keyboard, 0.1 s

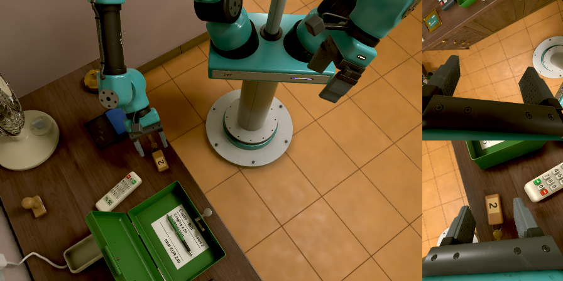R -174 849 346, 29 70 -66, -91 -1 -41, 61. L 231 544 371, -40 85 -34, -1 37 93, 94. Camera 936, 0 92 39, 100 0 0

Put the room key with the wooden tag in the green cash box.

R> d4 f15 s3
